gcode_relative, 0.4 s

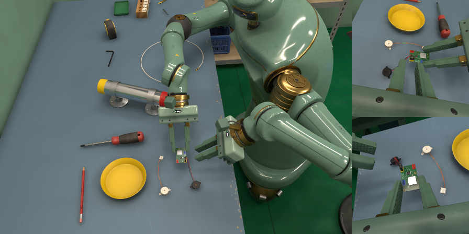R 556 332 61, 12 74 -66, 99 -17 -1, 29. L 513 388 103, 74 -18 -65, -23 -97 0, 18. Camera 635 823 809, -9 -63 -77, -98 20 -5

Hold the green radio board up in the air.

T1 G91 G1 X-4.1 Y3.3 Z5.0 A-0.1 B0.0 C-2.4 S0.0
T2 G91 G1 X1.0 Y-0.7 Z-1.0
